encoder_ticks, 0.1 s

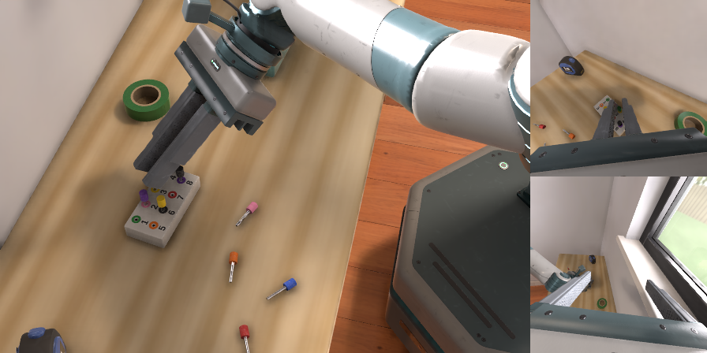R joints 54 71 -19 140 -109 77 30, 554 -316 431, 81 29 -51, 42 -89 16, 128. L joints 74 2 -101 85 -152 77 96, 725 -112 57, 72 -3 -69, -3 -100 1, 17. Torso joints 727. Camera 873 422 710, -31 -55 -78, -86 51 -2
2664,2854,1830,3645,804,2927,2395,128,2895,2068,896,3011,315,2923,3139,17,727

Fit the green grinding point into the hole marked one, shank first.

2663,2854,1830,3645,804,2927,2395,128,2888,2066,894,3003,309,2916,3139,17,727
